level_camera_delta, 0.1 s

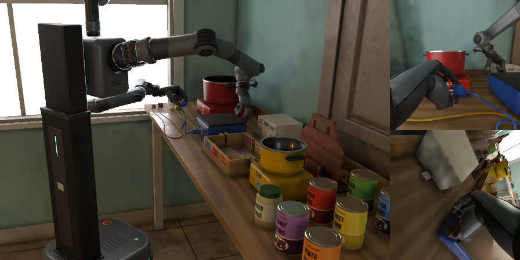R 211 507 1752, -37 93 6, 35 20 -91, 35, tips 17 21 123, 26 73 124, 6 71 124, -13 40 66. L -55 471 1905, 66 65 -37, -73 45 -51, 7, tips 8 -30 122, 25 -62 125, 6 -45 63, -14 -43 56. Base. Camera 574, 0 31 95, 100 -1 0

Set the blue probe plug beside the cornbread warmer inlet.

R481501490499501502505t500500500i500500500m500509504r500500500 L498498499500500500493t514463484i497535481m500500500r500500500
